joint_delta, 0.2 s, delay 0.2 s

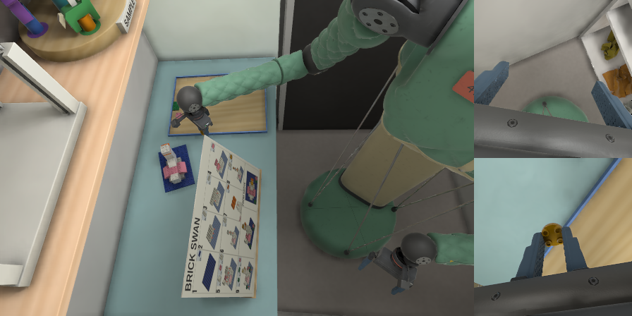R joints -26 20 40 113 32 -102 -19, 314 -678 107, 0 0 -100, -10 -99 0, 24. L joints -17 36 -46 121 -16 -66 61, 361 144 -11, 50 0 -86, 0 -100 0, 110. Torso joints 915. Base. Camera 595 -147 1049, -26 -33 -91, -62 77 -11

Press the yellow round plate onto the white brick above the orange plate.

R594572463443509456699476 L500500500499500501500500 B500500500
